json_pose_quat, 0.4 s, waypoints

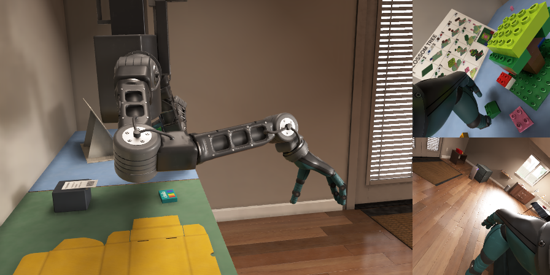R 506 -407 927, 0 0 -100, 100 0 0, 96, tips 15 -12 123, 21 106 124, 4 106 125, -13 107 122. L 9 652 833, -7 -26 -96, 98 -20 -2, 31, tips 15 -15 124, 15 -79 125, 6 -43 74, -10 -41 66. Base. Camera 188 -1369 1334, 4 97 -23, 100 -4 -3
{"right": {"position": [0.506, -0.407, 0.927], "rotation": [0.000, 0.707, 0.707, 0.000], "gripper": 0.096, "thumb": [0.015, -0.012, 0.123], "index": [0.021, 0.106, 0.124], "middle": [0.004, 0.106, 0.125], "ring": [-0.013, 0.107, 0.122]}, "left": {"position": [0.009, 0.652, 0.833], "rotation": [0.078, 0.768, 0.626, -0.112], "gripper": 0.031, "thumb": [0.015, -0.015, 0.124], "index": [0.015, -0.079, 0.125], "middle": [0.006, -0.043, 0.074], "ring": [-0.010, -0.041, 0.066]}, "base": [0.000, 0.000, 0.000]}

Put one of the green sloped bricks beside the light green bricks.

{"left": {"position": [0.008, 0.646, 0.821]}}
